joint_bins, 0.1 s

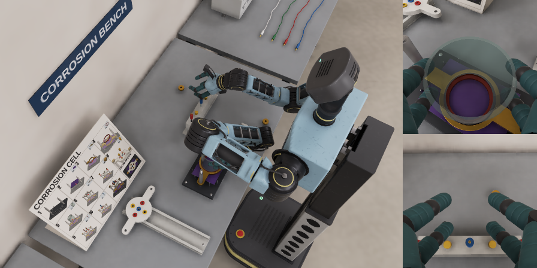R joints 20 6 -32 116 -7 -85 117, 554 -74 1047, 76 7 -64, 9 -100 0, 38, tips 19 -27 131, 19 27 131, -19 27 131, -19 -27 131. L joints 95 3 -129 129 -125 110 78, 350 126 971, 66 47 -58, 58 -82 0, 74, tips 19 45 131, 19 -45 131, -19 -45 131, -19 45 131. Torso joints 780. Base. Camera 49 750 2329, 25 -43 -87, -84 -54 3

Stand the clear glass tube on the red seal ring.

127 128 128 128 128 129 128 85 128 128 128 128 128 128 128 128 128 128 128 128 129 125 125 126 129 125 131 135 128 128 128 128 128 128 128 128 128 128 128 128 129 128 128 128
